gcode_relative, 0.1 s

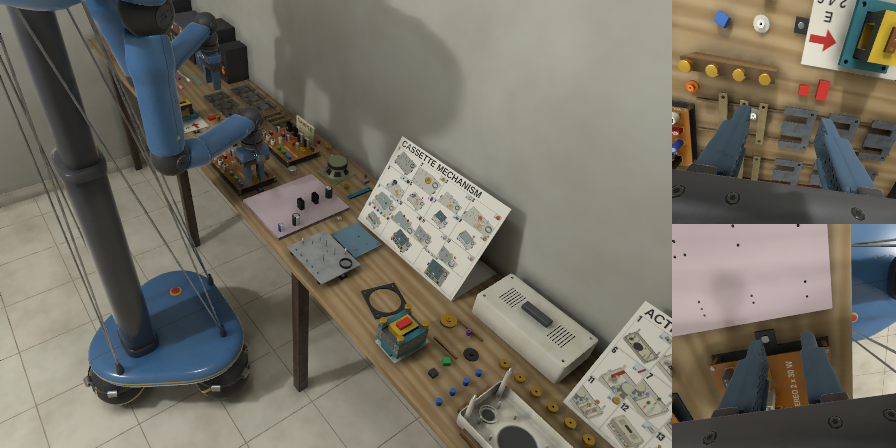R 361 -97 56, 0 1 -100, -100 -2 0, 32. L 446 370 180, 0 0 -100, 0 100 0, 60. Base. Camera -253 -1360 1068, 46 60 -65, 82 -58 4

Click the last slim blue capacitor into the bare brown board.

T1 G91 G1 X-3.5 Y-26.5 Z0.2
